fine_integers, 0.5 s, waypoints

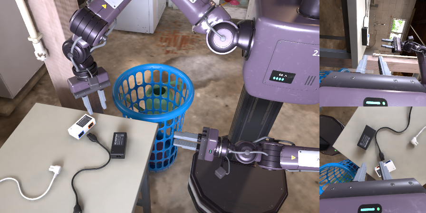R 290 -581 934, 10 10 -99, 72 -70 0, 36. L 302 -314 861, -2 -100 -1, -1 -1 100, 30. Camera 806 -259 1532, -68 -15 -72, -22 98 0
28984,-58091,93371,-28375,-11971,-1980,3571,30179,-31408,86100,15777,-200,-122,3037

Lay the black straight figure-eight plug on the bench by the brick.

28988,-58164,93223,-28347,-11956,-1981,3571,30212,-31482,86085,15789,-193,-126,3037
